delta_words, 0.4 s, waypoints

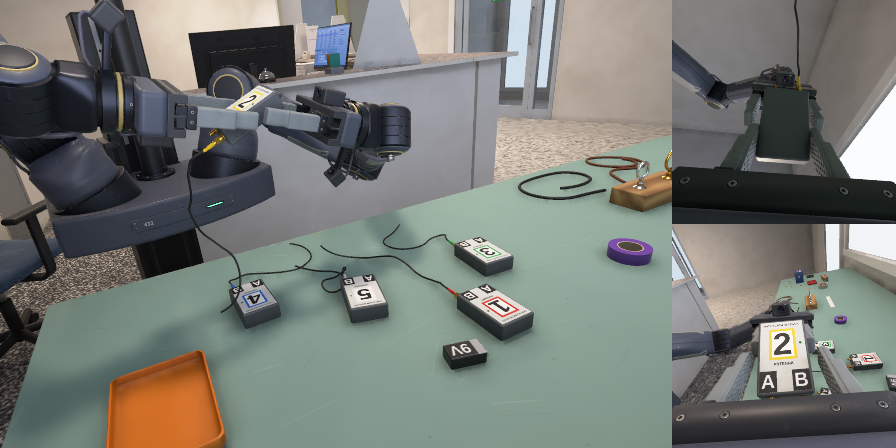R -134 71 540, 82 24 51, 50 11 -86, 74. L -102 75 559, -79 -29 -53, 52 14 -84, 54. Camera 362, -4 40 92, 100 9 0

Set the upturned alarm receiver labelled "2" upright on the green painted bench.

R right 0 tipaway 0 close 40 L right 0 close 10
